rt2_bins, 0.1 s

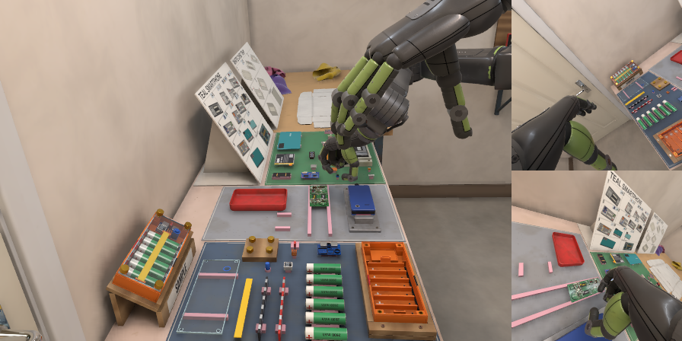R 458 -220 916, 7 2 -100, 69 -72 4, 18, tips 17 23 107, 17 69 108, 6 44 75, -10 40 66, -22 39 60. L 419 275 1214, 0 0 -100, -100 0 0, 96, tips 15 12 123, 21 -106 124, 4 -106 125, -13 -107 122, -28 -104 102. Base. Camera 507 700 1368, 14 -90 -42, -99 -12 -7

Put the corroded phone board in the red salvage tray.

0 131 127 126 130 127 114 207 128 129 128 128 126 127 128 128 128 128 128 128 128 128 128 128 128 128 128 128 128 0 128 128 128 128 128 128 128 128 128 128 128 128 128 128 128 128 128 128
